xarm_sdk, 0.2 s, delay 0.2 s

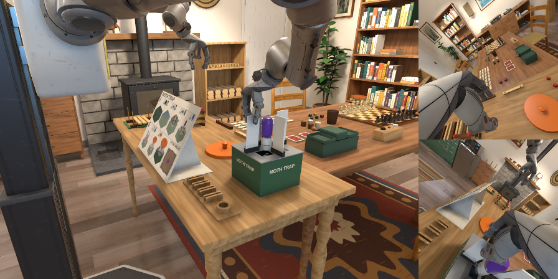R 548 -143 245, 3 4 -100, -5 100 4, 11, tips 16 37 135, 26 63 136, 7 64 135, -11 44 67. L 555 297 382, 0 0 -100, -97 -26 0, 47, tips 13 -19 134, 25 -82 135, 6 -82 135, -11 -44 71. Base. Camera 53 -857 487, 40 85 -34, 90 -43 -2
right.set_servo_cartesian([547.6, -143.4, 245.2, 177.6, 2.0, -177.4])
right.set_gripper_position(87)
right.move_thumb(16.2, 36.8, 134.7)
right.move_index(26.4, 63.0, 136.0)
right.move_middle(6.8, 64.2, 135.0)
right.move_ring(-10.8, 44.4, 67.2)
left.set_servo_cartesian([554.6, 297.4, 382.0, -179.8, -0.1, -75.2])
left.set_gripper_position(384)
left.move_thumb(13.4, -18.9, 133.7)
left.move_index(25.5, -82.0, 135.4)
left.move_middle(6.4, -82.1, 135.4)
left.move_ring(-10.7, -43.9, 70.8)
base.move(0.0, 0.0, 0.0)

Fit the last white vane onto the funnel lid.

right.set_servo_cartesian([547.3, -143.6, 265.1, 177.6, 2.0, -177.4])
right.set_gripper_position(103)
right.move_thumb(16.3, 36.2, 134.7)
right.move_index(26.4, 63.6, 136.0)
right.move_middle(6.8, 65.6, 135.0)
right.move_ring(-10.8, 44.4, 67.1)
left.set_servo_cartesian([554.6, 297.4, 382.0, -179.7, -0.1, -75.2])
left.set_gripper_position(387)
left.move_thumb(13.2, -18.5, 133.8)
left.move_index(25.6, -82.8, 135.3)
left.move_middle(6.9, -82.5, 135.1)
left.move_ring(-10.7, -43.8, 70.6)
